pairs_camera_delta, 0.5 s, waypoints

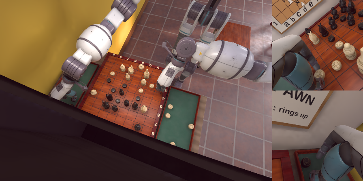R -392 60 749, -10 44 89, -86 42 -30, 20, tips 22 30 153, 23 86 155, 8 55 93. L 145 -25 743, 1 38 93, 50 -80 32, 12, tips 21 -35 154, 23 -79 155, 9 -54 86. Base. Camera 754, -1 -38 -93

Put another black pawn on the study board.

R: position x=-15 y=-6 z=+1 rotation rx=+0.0 ry=-0.2 rz=+0.0 grip=-1 thumb thumb_x=-1 thumb_y=+0 thumb_z=+1 index index_x=+0 index_y=+0 index_z=-1 middle middle_x=+0 middle_y=+0 middle_z=+0 | L: position x=-1 y=+0 z=+0 grip=-12 thumb thumb_x=+1 thumb_y=-6 thumb_z=-1 index index_x=+1 index_y=+5 index_z=-1 middle middle_x=+0 middle_y=+0 middle_z=+0 | base forward=+0 left=+0 turn_left=+0.0
